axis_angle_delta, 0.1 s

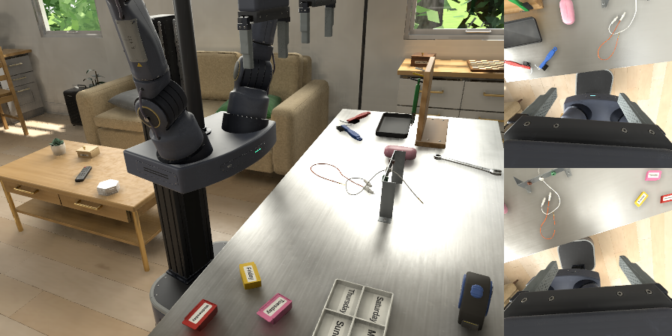R 407 -182 341, 0 0 -100, 0 -100 0, 110. L 362 107 345, 0 0 -100, 0 -100 0, 110. Camera 908 -855 487, -58 69 -43, 78 62 -6

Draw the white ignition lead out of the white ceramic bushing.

right position: 0.0 0.0 0.0; gripper: 7.0
left position: 0.0 0.0 0.0
